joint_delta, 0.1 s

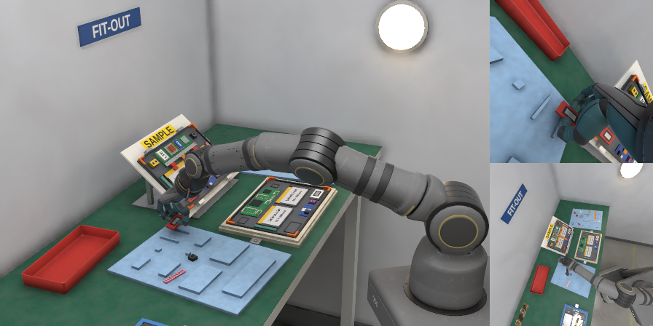R joints 18 62 -39 61 38 30 -16, 545 -403 32, -10 -10 -99, 75 -67 -1, 10, tips 15 23 90, 15 55 91, 6 36 57. Torso joints 494. Base. Camera 559 901 764, -13 -90 -41, -99 15 -3

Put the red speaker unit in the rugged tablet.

R525365562689548435343490t500504498i501496498m500500498 B500500500
